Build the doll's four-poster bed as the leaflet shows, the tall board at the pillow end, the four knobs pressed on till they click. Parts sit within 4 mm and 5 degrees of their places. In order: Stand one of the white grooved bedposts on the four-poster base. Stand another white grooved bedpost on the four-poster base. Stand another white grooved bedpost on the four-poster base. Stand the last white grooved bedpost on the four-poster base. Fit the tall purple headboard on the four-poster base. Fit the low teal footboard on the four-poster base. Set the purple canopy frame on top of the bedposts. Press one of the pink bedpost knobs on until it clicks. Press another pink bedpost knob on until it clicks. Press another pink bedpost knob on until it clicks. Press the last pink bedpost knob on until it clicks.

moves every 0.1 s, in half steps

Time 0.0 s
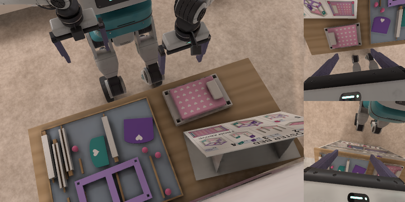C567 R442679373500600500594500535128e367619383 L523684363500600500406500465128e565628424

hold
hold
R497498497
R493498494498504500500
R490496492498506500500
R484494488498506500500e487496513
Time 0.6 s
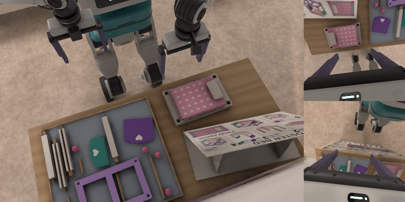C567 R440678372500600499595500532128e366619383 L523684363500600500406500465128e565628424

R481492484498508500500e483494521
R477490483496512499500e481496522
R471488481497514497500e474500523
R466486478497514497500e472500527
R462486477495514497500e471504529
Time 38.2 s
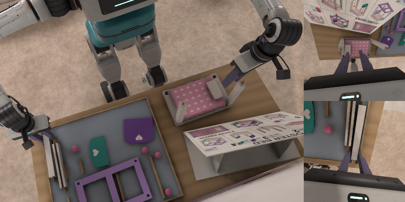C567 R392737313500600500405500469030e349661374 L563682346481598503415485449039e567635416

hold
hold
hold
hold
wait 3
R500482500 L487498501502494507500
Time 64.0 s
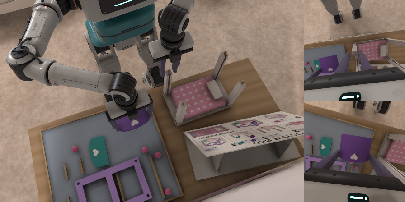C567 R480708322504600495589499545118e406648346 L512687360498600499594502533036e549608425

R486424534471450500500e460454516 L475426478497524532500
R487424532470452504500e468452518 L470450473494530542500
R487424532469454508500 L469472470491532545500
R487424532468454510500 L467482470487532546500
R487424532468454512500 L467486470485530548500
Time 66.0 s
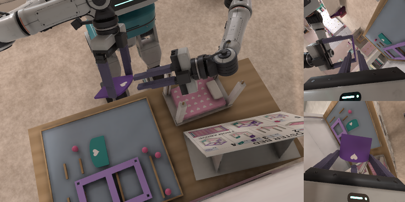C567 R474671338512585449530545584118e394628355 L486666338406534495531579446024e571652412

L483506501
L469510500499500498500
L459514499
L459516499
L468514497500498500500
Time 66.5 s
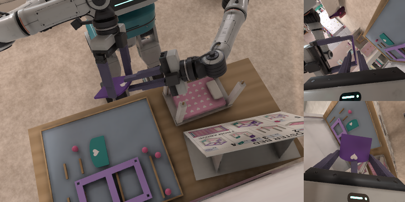C567 R474671338512585449530545584118e394628355 L477669338406535495532578446024e568653410

L478508498
L489504501
hold
hold
L500500500500500500476
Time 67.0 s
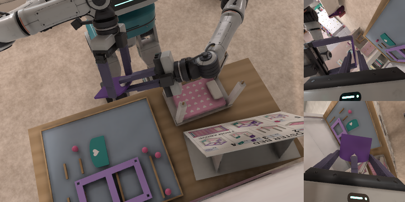C567 R474671338512585449530545584118e394628355 L474670337406535494532578446024e568653410

L500500500
hold
hold
hold
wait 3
R500500500500500500510
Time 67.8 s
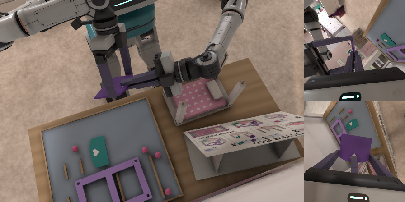C567 R474671338513585449530545584118e393628355 L474670337406535495532578446005e568653410

hold
hold
hold
R498492506
R496474515
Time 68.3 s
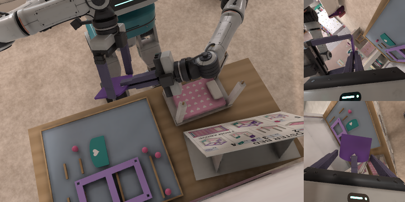C567 R474670338513585449530545584128e393628355 L474670337406535495532578446005e568653410

R493466519503506497500 L502488501
R487470517507516490500e488484513 L502470501
R481490503511528482500 L521464506504496493500
R478522483517540478500 L556470516512490479500e517440530
R477546471520546474500 L589482523517486468500e521424543
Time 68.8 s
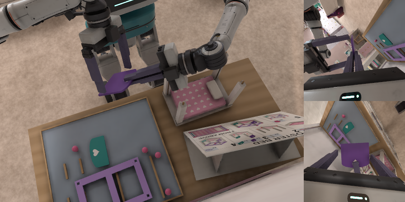C567 R470667340514588454552533579128e389627357 L480664339410542492540577451005e570645413

R476554466520550474500 L602490529521484462500
R473558461521552477500 L606490536525482463500
R472562459520552481500 L611488535523478463500
R475560462519552483500 L614496530522476460500
R478554467520552481500 L615500528520476460500e497448541
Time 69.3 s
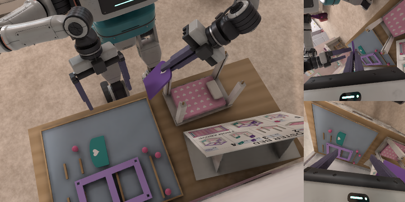C567 R463682330515593466588503547128e380638355 L510663347433573487574563477005e574628427

R477552464520552481500 L615498528515474461500
R477550464521552483500 L614496530513472460500
R478550467521552485500e483522501 L616498531513470460500
R476552466521554485500e485520502 L617496529511470460500
R476552466523554486500 L617494529508470458500
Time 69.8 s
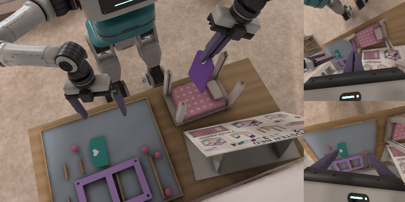C567 R457696321516596478598482496128e375646355 L542661355468593485594534506005e573617438

R476552466522552488500 L617494529505468460500
R478552467522552489500 L613496528505468462500e493474533
R478550467521554491500 L604500527504472464500
R477550464521554491500 L578510520501480473500e507498521
R477552464523554494500 L539524509499490487500e518514509
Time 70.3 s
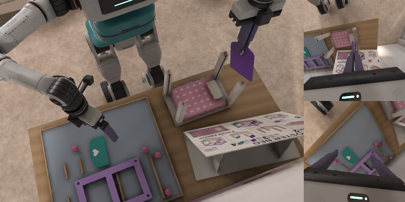C567 R451710311518598490580480444128e374653354 L569661363503599484595502533005e573613447

R476552466522554496500 L510524501e514512502
R478550467522554496500 L500512500501500498500e504504499
R478548467521552498500
R480546469519550499500
R484538475516540500500
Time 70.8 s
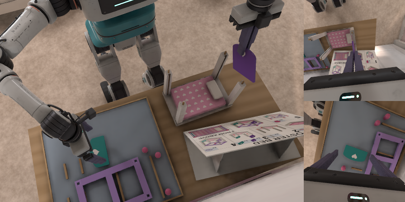C567 R445724302519598503541495409128e377658352 L571664363506599484594500534005e575614447

R488526482510528501500 L500500500
R494514490506516500500
hold
hold
hold
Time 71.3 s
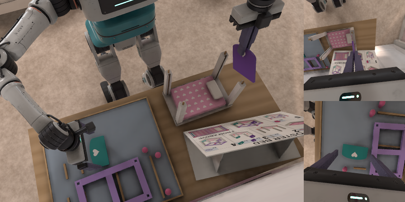C567 R443728299519598506528501404128e380659351 L571665363506599484594500534005e575614447

hold
R498500499 L500498500501510498500
L500498500499524496500
L500498500500540492500
L500496500499550489500
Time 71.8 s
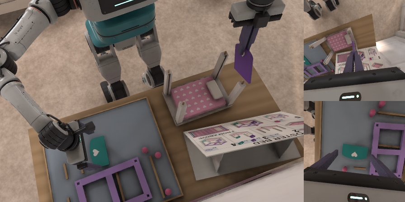C567 R443728299519598506528500404128e379659351 L571664363507598483599495511005e576615447

L500496500499556489500
L500496500499558487500
L501496498502560486500
L501496498502560486500e505504505
L500496500500558485500
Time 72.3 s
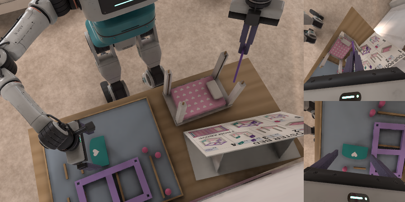C567 R443728299519598506528500404128e379659351 L571663363508597479588483457005e578617448

L500496500500558485500
L500496500500560485500
L500496500502560486500
L502494501502558484500e503504505
L501494498500558484500
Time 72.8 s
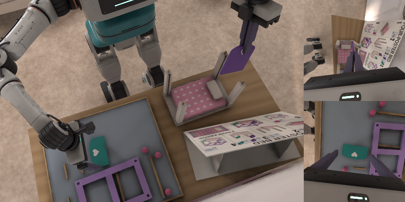C567 R443728299519598506528500404128e379660351 L571662363509596475553474419005e580619450

L499496498500560484500
L500496500503558482500
L502496501503558482500
L500496500501558482500e504502507
L500496500502558480500
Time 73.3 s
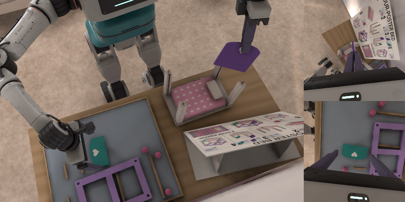C567 R443728299519598506528500404128e379660351 L571661363511595471490472405005e582621451

L500494500502558480500
L500496500504558480500
L502496501504558480500
L500496500503556480500
L500496500504556478500
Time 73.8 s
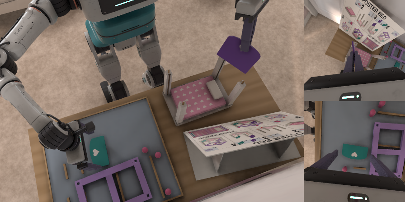C567 R443728299519598506528500404128e379660351 L571659363512594467437482425005e584623452

L501496498502558478500e502500507
L500496500502556478500
L500498500504552478500
L500504500504548480500
L500518500501530488500
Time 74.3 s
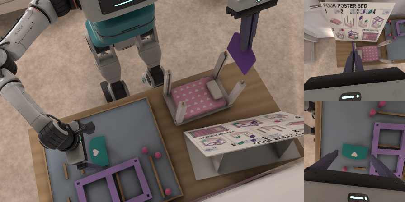C567 R443728299519598506528500404128e379660351 L571660363514592463407499464005e585625453

L500528500501512496500
L500522500
hold
hold
hold
L500502500
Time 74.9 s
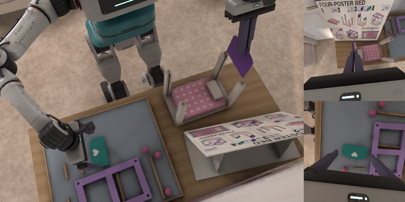C567 R443728299519598506528500404128e379660351 L571663363513592464406500466005e586627454

L501506498
L501510498
L500512500
L500510500
L501510498498500499500
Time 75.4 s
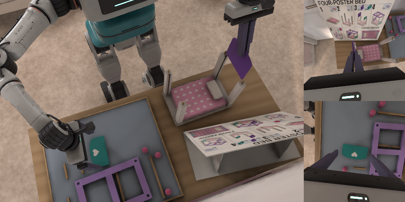C567 R443728299519598506528500404128e379660351 L571666362513592463406500466005e587628454

L501510498
L500510500
L500510500
L500512500
L500512500
